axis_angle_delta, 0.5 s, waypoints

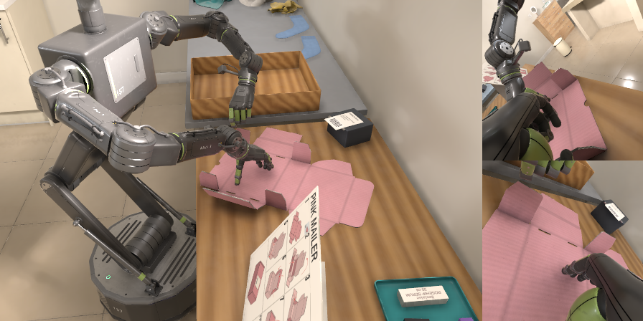R 476 38 810, 0 0 -100, 36 93 0, 96, tips 15 -12 123, 21 102 126, 4 106 125, -12 107 122, -27 102 103. L 368 192 870, 7 -17 -98, -6 98 -18, 20, tips 17 -22 106, 17 -71 107, 6 -43 73, -10 -41 66, -21 -39 59. Base. Camera 855 -857 1639, -33 71 -62, 92 39 -3

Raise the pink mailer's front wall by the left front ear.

right position: 0.0 -0.1 -2.7; rotation: -0.41 -0.85 -0.33 0.1; thumb: 0.0 0.0 0.0; index: 0.0 0.4 -0.2; middle: 0.0 0.0 0.0; ring: 0.0 0.0 0.0; little: 0.0 0.2 -0.1
left position: -0.1 -0.1 -0.1; rotation: 0.25 0.95 -0.17 0.2; gripper: 1.7; thumb: 0.0 -0.1 0.0; index: 0.0 0.1 0.1; middle: 0.1 0.0 0.0; ring: 0.0 0.0 -0.1; little: 0.0 0.0 0.0
base: 0.0 0.0 0.0
